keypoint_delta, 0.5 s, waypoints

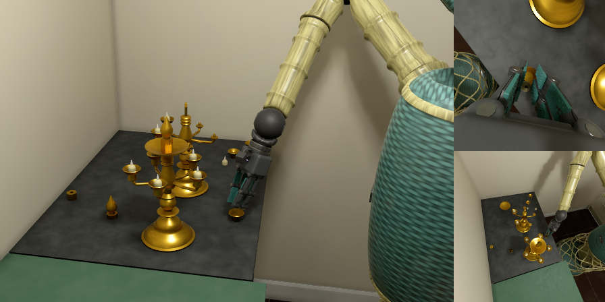R 56 701 1207, -34 92 -22, -53 1 85, 19. Camera 772, 1 42 91, 100 -3 0

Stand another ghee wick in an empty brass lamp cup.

R484513494498500503502500495
